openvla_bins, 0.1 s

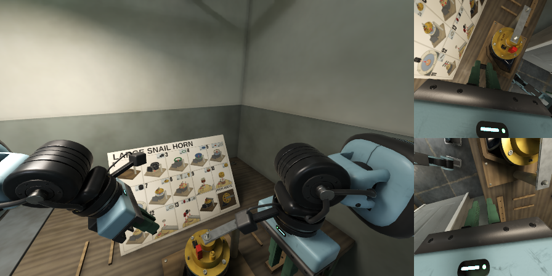R 139 245 280, 0 94 34, -39 -32 86, 18. L -126 192 330, 41 69 59, 61 27 -74, 14. Base. Camera 467, 0 -94 -34

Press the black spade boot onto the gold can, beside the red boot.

128 128 128 128 128 128 41 147 128 128 128 141 132 0 128 128 128
